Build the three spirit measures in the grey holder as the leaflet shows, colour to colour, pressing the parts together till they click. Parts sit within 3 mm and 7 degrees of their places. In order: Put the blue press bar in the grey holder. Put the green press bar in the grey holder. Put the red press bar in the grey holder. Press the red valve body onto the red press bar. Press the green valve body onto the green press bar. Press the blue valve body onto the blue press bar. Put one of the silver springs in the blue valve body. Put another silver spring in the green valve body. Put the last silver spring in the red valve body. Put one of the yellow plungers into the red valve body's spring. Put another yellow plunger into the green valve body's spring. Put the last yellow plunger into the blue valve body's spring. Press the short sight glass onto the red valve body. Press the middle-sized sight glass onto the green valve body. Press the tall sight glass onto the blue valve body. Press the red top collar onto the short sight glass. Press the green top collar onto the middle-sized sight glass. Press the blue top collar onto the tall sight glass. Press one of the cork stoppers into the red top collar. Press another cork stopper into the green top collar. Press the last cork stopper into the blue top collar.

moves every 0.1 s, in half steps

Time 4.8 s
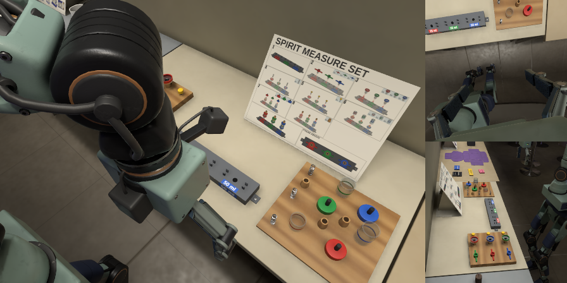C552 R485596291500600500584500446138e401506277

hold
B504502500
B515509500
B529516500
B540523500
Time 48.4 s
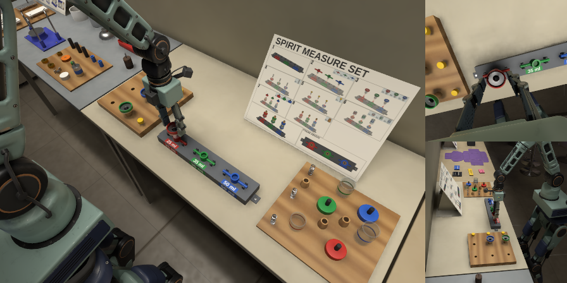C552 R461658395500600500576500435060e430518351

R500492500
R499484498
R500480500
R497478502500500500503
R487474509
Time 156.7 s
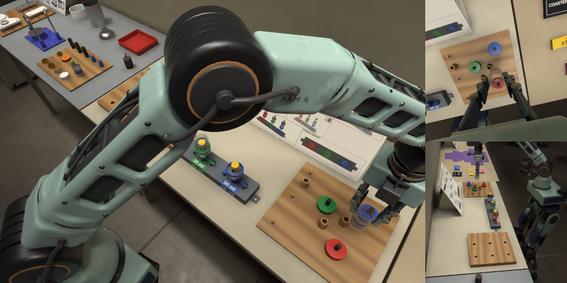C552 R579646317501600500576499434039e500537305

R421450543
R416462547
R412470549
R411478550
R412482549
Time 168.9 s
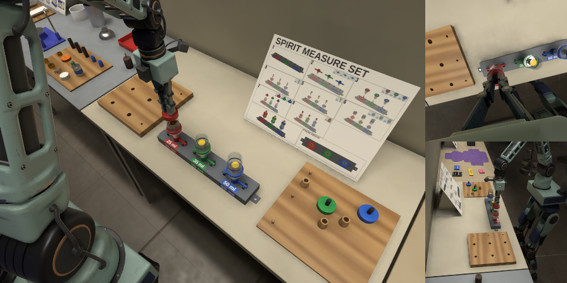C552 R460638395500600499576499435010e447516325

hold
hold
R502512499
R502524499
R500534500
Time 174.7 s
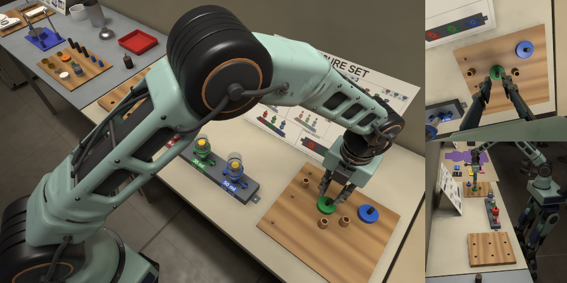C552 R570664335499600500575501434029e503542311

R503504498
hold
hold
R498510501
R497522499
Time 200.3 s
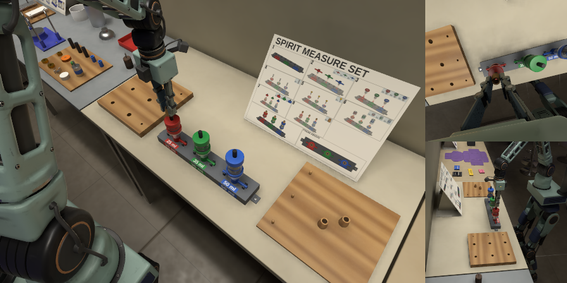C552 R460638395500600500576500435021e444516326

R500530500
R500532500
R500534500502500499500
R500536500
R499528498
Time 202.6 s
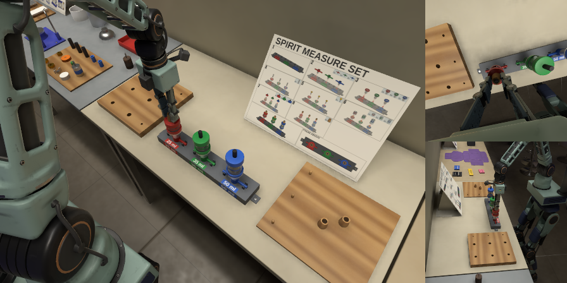C552 R460644395500600500576500435030e445518329

hold
hold
hold
R500490500
R499480498
R499472498
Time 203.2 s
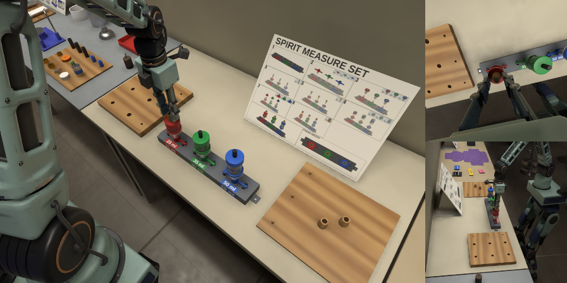C552 R460642395500600500576500435036e444517328

R504468499500500500503
R523470494
R545474489
R573482480
R592490472
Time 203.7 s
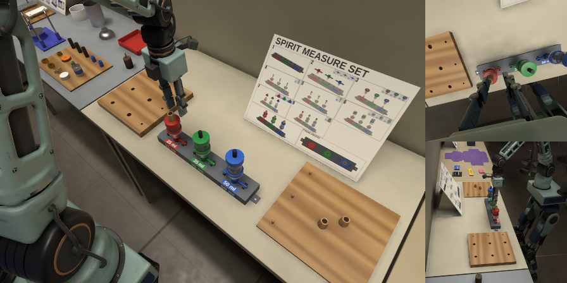C552 R470635392500600500576500435039e447515323

R598498463
R598504459
R597508457
R597510455
R595514449
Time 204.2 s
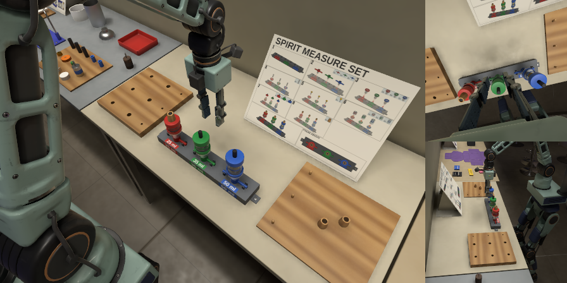C552 R496636382500600500576500435038e456516321

R592516446
R590518445
R588518444499500498500
R587522440
R584524439
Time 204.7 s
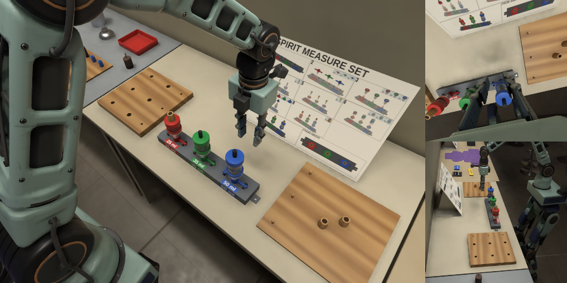C552 R518640368500600500576500435039e467519320

R584526435
R580526432
R576528433
R573530430
R572532428
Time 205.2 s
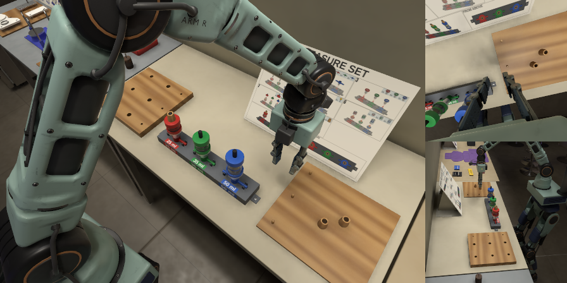C552 R542648349500600500576500435039e480525317

R568534426
R567536424
R563538425
R556540425
R545536434
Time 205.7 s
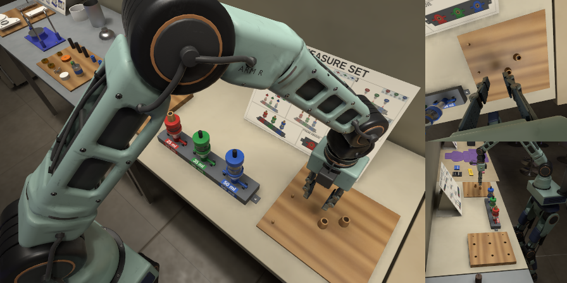C552 R560659329500600500576501435039e494533310

R533528452
R517522472
R507512488
hold
hold
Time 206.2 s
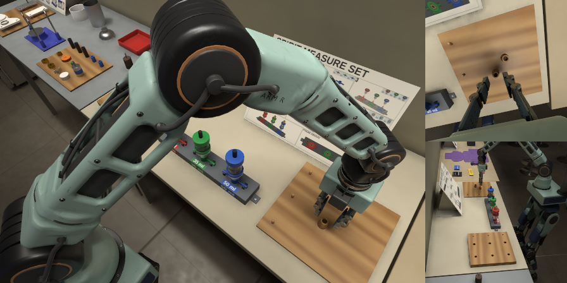C552 R565664321500600501576500434039e499536307

hold
R499508503
R499518503
R499530503
R500536500
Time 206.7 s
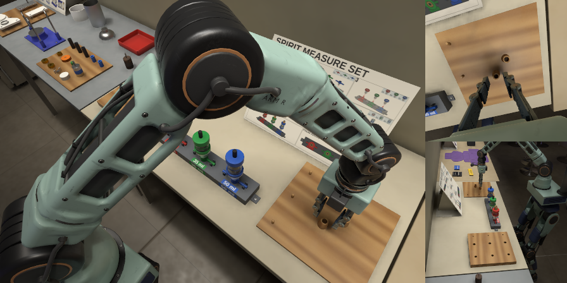C552 R565667322500600500576500434039e500538308

R500536500
R500528500
R498518501
R500510500
R500506500
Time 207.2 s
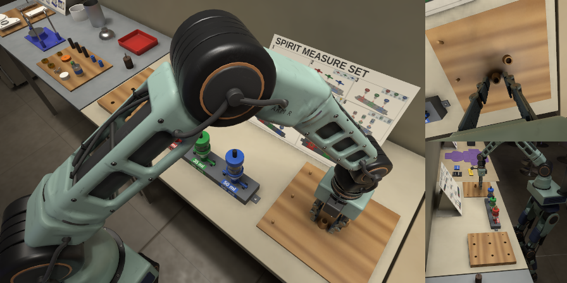C552 R565674322500600500575500434038e503542309

R500502500
hold
R500500500500500500462
R500500500
hold
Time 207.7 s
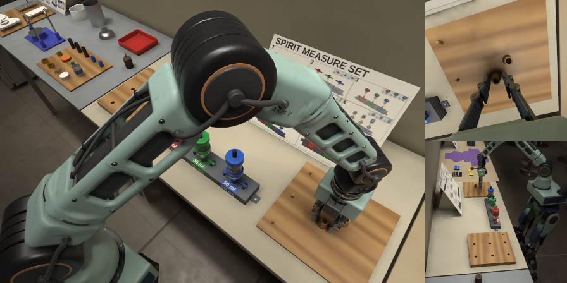C552 R565674322500600500575500434030e503542309

hold
hold
hold
hold
hold
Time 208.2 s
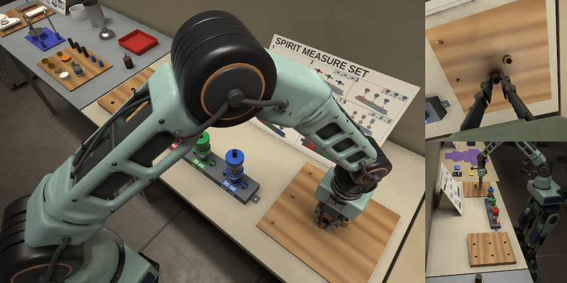C552 R565674322500600500575500434021e503542309

R498488508
R493474519e482486517
R482458541e470476527
R474446563e461470528
R462442576
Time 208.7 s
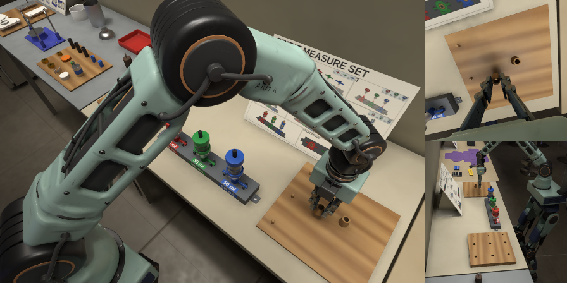C552 R561666330501600500576500435021e497537313

R452442580
R447444579
R443448576
R436450574
R428452572
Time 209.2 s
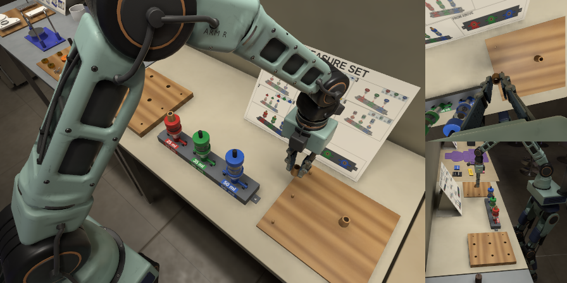C552 R548652349501600500576499434021e482528320

R422454566
R421458562
R415460556
R407462552
R405468544
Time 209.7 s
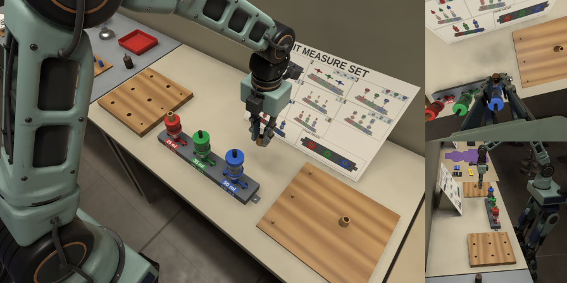C552 R526640366501600500576499435021e466519321

R400470538
R397474530
R396480524
R397488515
R405492508
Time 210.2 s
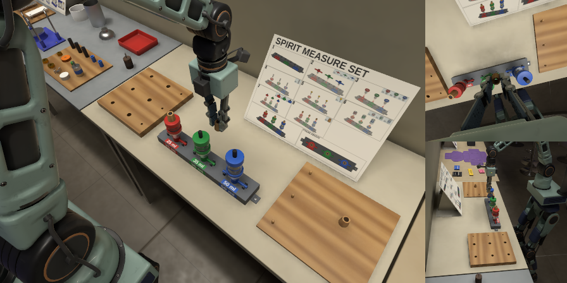C552 R495633375501600500576499435021e452513316

R432500502
R461506499
R483506499
hold
hold
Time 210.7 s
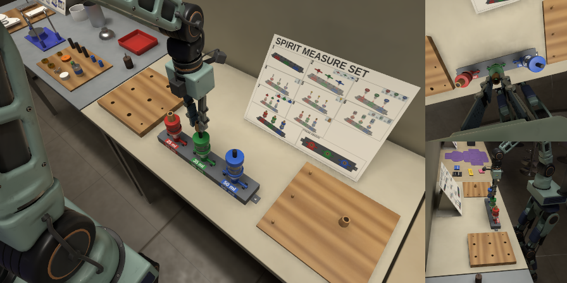C552 R484633375501600500576499435021e448511313

hold
R499506498
R499512498
R499520498
R502526499
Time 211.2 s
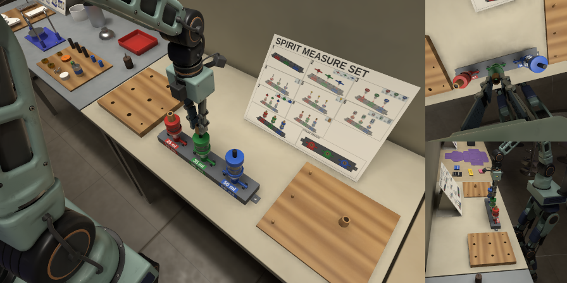C552 R484636374500600500576499435021e449512314

R502530499
R500530500
R500534500
R500536500
R499528498
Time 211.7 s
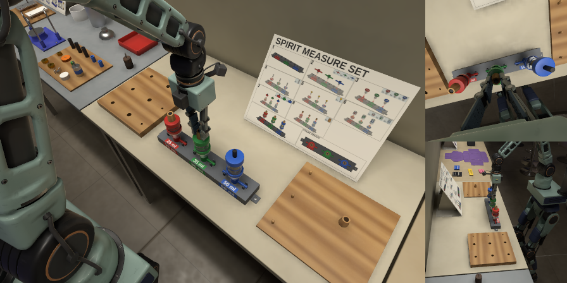C552 R484642375501600501576500435021e451513318

R499528498
hold
hold
R498512497
R498498497
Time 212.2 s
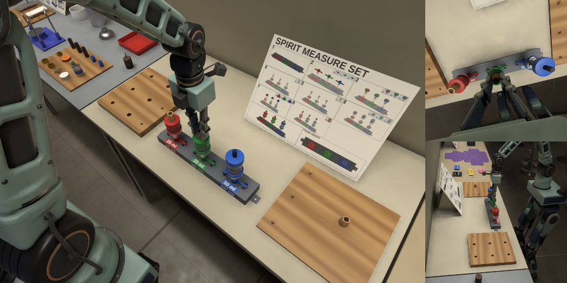C552 R484642375501600501576500435021e450513318

R499494498
hold
hold
hold
R500502500
R500504500
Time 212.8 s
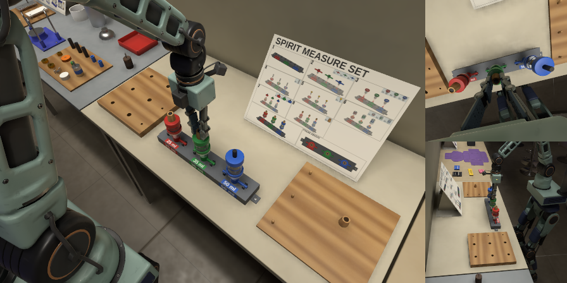C552 R484641375501600500576500435021e450513317

R500504500
hold
hold
R499502498500500500514
hold
hold
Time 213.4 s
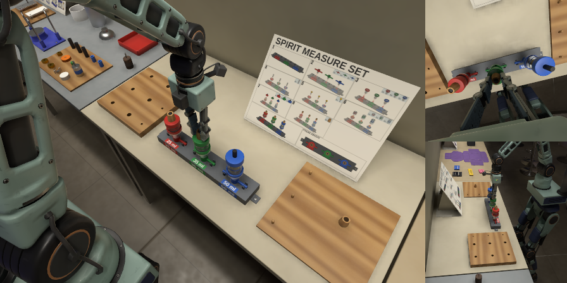C552 R484642374501600500576500435030e450513318

hold
hold
hold
R500490500
R500478500
R500470500
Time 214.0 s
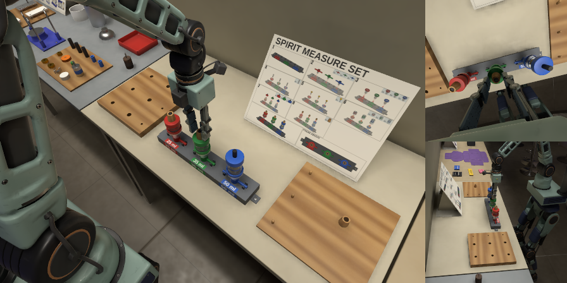C552 R484640374500600500576500435035e450513316

R504468499500500500503
R525468498
R549472494
R575486486
R597496479
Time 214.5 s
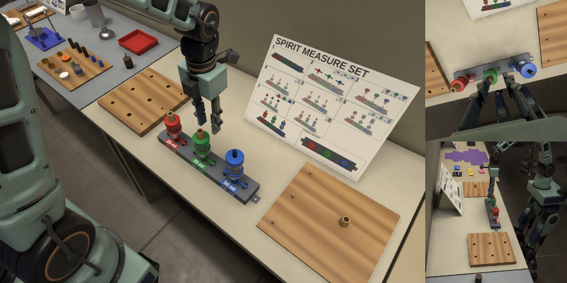C552 R491632373501600500576500435038e451512314

R607504472
R608510467
R604516462
R600520460
R598524456
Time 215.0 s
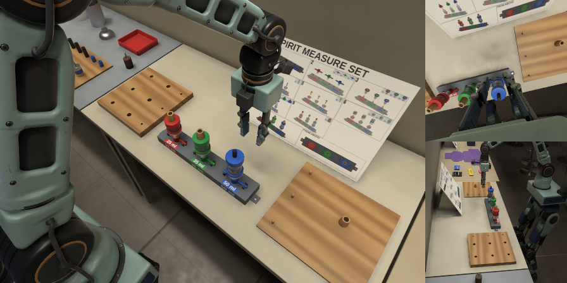C552 R523635364500600500576500435038e465517318

R596526453
R591528449
R590530445
R589534443499500498500
R585536444
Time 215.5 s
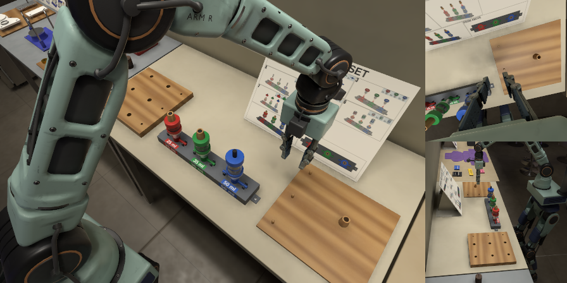C552 R548644350499600500576500435038e481526318

R582538439
R578540436
R576544433
R573546432
R567546434
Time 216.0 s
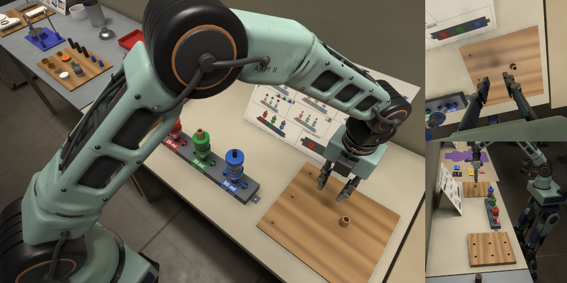C552 R567654334499600500576500434038e498538314

R557546438
R538536456
R519524475
R508512490
hold
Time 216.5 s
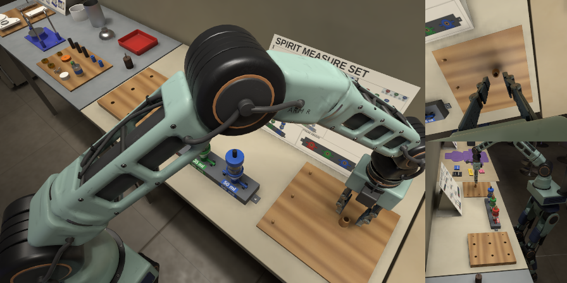C552 R579664322500600500576500434038e506546309

hold
R500500500
R500502500
R500508500
R498518501
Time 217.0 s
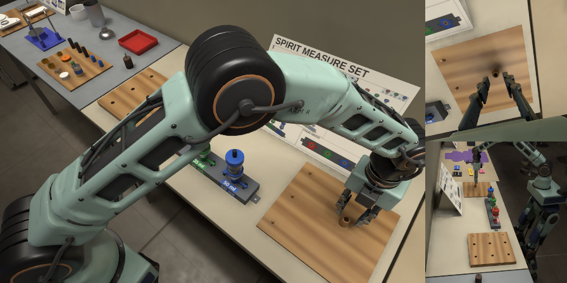C552 R579665322500600500576500434038e506546309

R499530503
R501538502
R500534500
R500528500
R500518500
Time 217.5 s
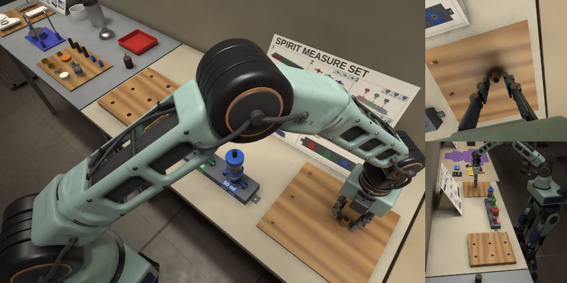C552 R579673323500600500575500434038e509550310

R500510500
R500504500
hold
R500500500500500500462
hold
hold
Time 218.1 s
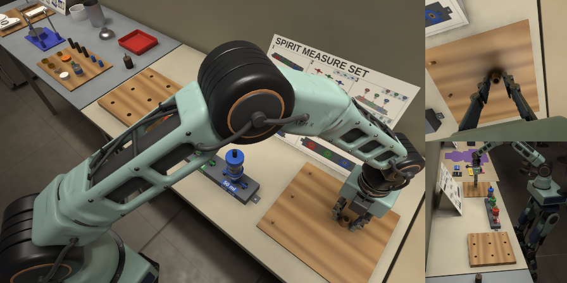C552 R579674323500600500575500434035e509551310

hold
hold
hold
hold
hold
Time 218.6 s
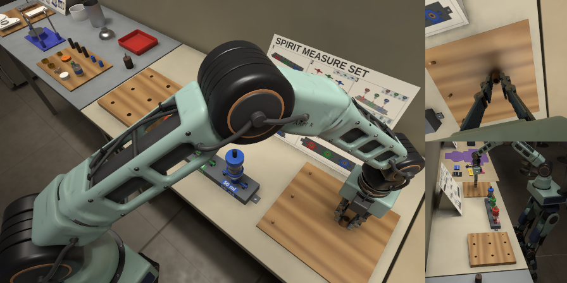C552 R579674323500600500575500434022e509551310

R497488502
R489474505
R474452512
R459432518
R445422525
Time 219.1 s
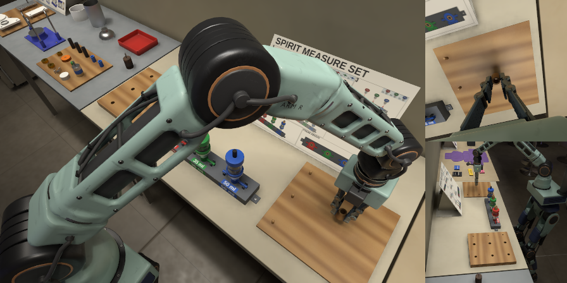C552 R575667324501600500575500434022e503542311

R435424529
R430428532
R427430534
R425434535
R421438536
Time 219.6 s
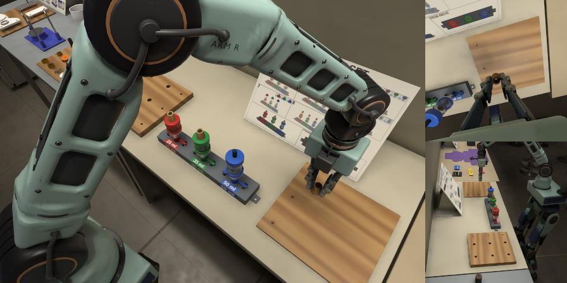C552 R556646332501600500576499434022e484525311

R419444537
R416448539
R414454540
R411458543
R408466542
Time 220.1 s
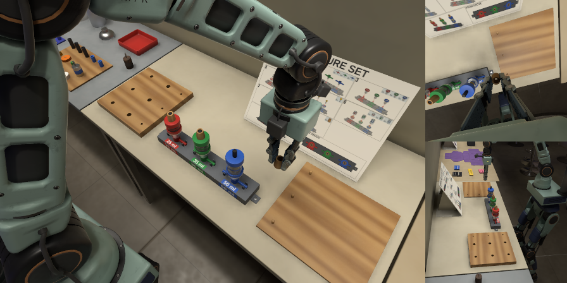C552 R534632343501600500576499435022e465514308

R406476543
R412488542
R420498539
R443506526
R468512514
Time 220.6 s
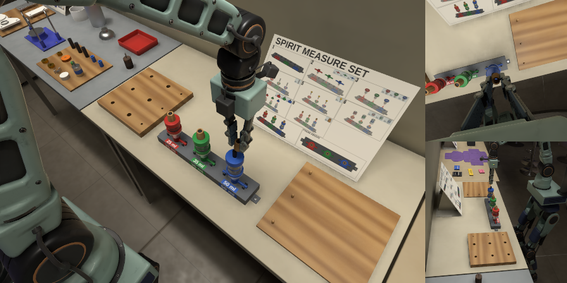C552 R509628354501600499576499435022e453510305

R487508506
R497504502501500502500
hold
hold
R500504500
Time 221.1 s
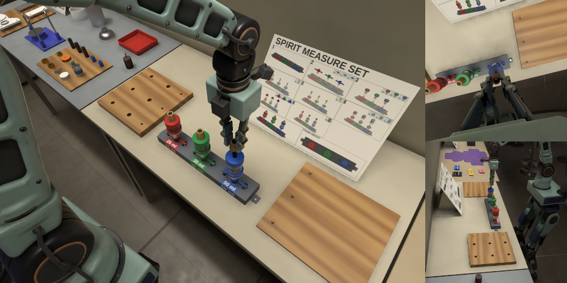C552 R507629354500600500576500435022e453510305

R500510500
R502520499
R502526499
R500528500
R498530501
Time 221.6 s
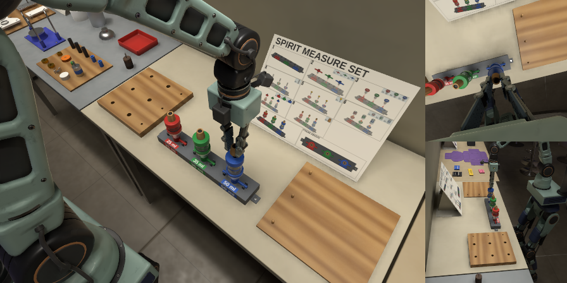C552 R508634354500600500576500435022e456511308

R500534500
R500536500
R499526498
R499526498
hold
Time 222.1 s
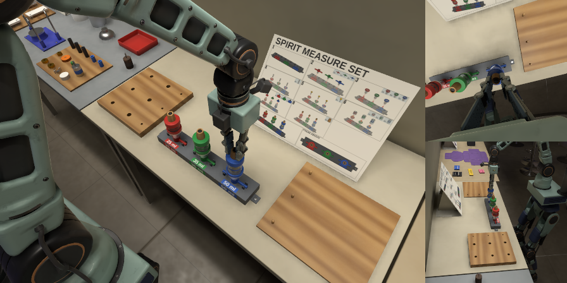C552 R508638354501600501576500434022e457512309

hold
R496510498
R496496498
R499494498
R500494500
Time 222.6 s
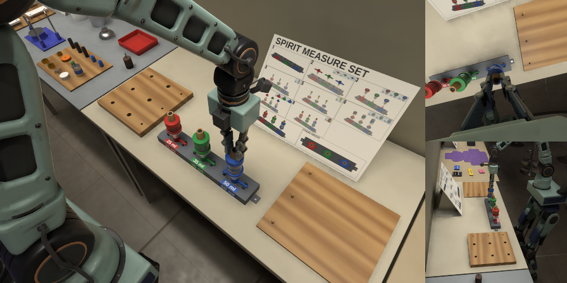C552 R507638354500600500576500435021e457512309

hold
hold
R500502500
R500504500
hold
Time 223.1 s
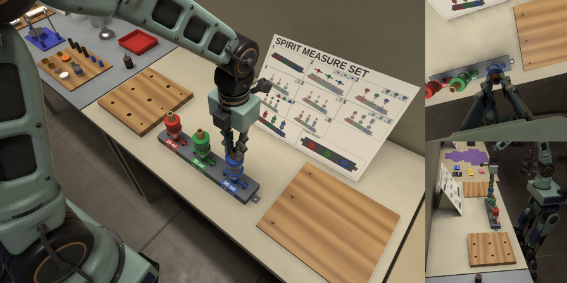C552 R508638354500600500576500435021e457512309

hold
R500500500500500500513
hold
hold
hold
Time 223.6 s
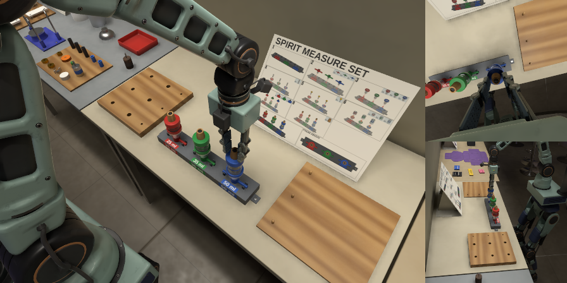C552 R508638354500600500576500435035e457512309

hold
hold
R500488500
R499472498
R496448498
R494430494
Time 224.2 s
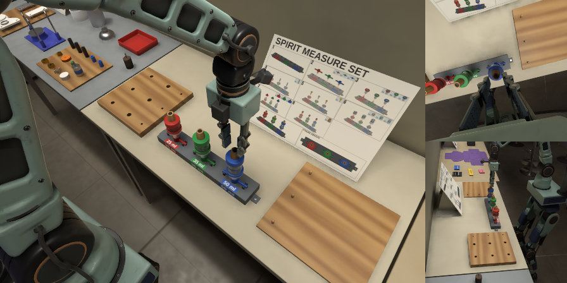C552 R507632354500600500576500435035e454510306

R487426484
R479434476
R479454476
R483474482
R492490491
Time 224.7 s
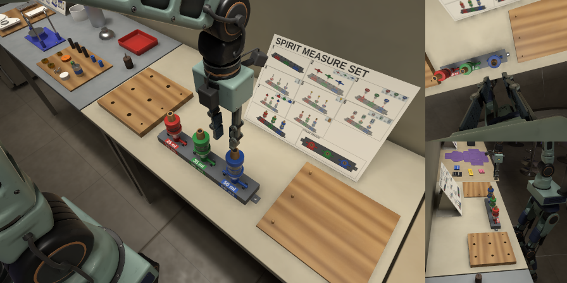C552 R503617349501600500576500435035e445507296

hold
hold
hold
hold
hold
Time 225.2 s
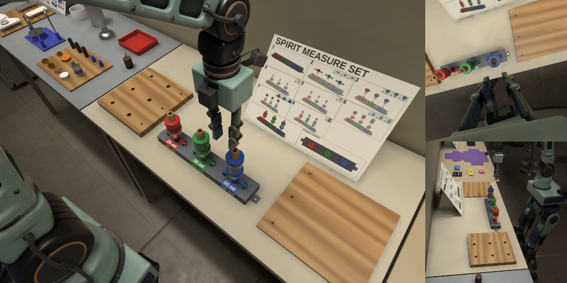C552 R502617349500600500576500435035e445507295

hold
hold
hold
hold
hold
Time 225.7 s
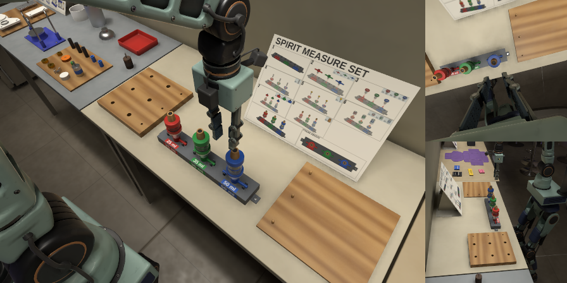C552 R503617349500600500576500435035e445507295

done
